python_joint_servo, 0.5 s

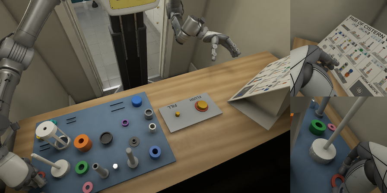R joints 17 50 -8 78 72 -61 -36, 617 -530 13, 0 0 -100, 85 53 0, 16, tips 16 28 122, 18 72 123, 7 47 75, -11 43 67. L joints -32 18 -20 132 -54 -60 142, 399 360 133, 89 -6 -46, -7 -100 0, 104, tips 9 10 133, 25 -112 135, 6 -113 135, -11 -113 131. Torso joints 786. Base. Camera 845 -191 600, -59 18 -79, 33 94 -3
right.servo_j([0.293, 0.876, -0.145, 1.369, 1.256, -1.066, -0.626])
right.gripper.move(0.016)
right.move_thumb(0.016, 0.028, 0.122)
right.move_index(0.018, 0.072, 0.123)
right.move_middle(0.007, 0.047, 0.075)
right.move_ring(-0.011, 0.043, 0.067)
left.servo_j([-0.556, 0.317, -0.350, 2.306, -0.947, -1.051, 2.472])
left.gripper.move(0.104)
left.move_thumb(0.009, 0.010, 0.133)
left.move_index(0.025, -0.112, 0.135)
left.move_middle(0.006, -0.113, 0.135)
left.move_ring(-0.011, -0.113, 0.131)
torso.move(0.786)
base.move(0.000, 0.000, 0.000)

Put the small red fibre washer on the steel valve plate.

right.servo_j([0.290, 0.904, -0.131, 1.421, 1.260, -1.096, -0.584])
right.gripper.move(0.000)
right.move_thumb(0.017, 0.034, 0.121)
right.move_index(0.019, 0.066, 0.122)
right.move_middle(0.007, 0.048, 0.071)
right.move_ring(-0.011, 0.046, 0.063)
left.move_middle(0.007, -0.113, 0.135)
